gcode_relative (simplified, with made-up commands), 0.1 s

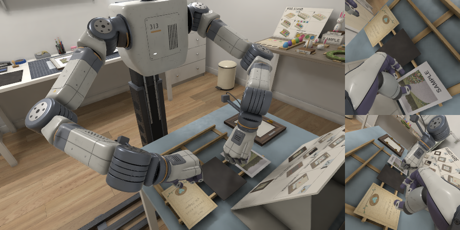R 542 -242 123, -1 21 -98, 2 98 21, 18, tips 15 24 125, 16 71 125, 6 43 74, -10 40 66, -21 39 60. L 546 -17 60, 1 41 -91, 1 91 41, 18, tips 15 -24 124, 15 -70 125, 7 -43 74, -10 -40 66, -22 -39 59. Base. Camera 813 -448 571, -69 45 -57, 59 80 -7

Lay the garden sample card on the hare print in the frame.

T1 G91 G1 X0.0 Y0.0 Z0.0 A0.0 B0.0 C0.0 S18.4
T2 G91 G1 X-0.4 Y-0.5 Z-6.3 A0.0 B0.0 C0.0 S17.6
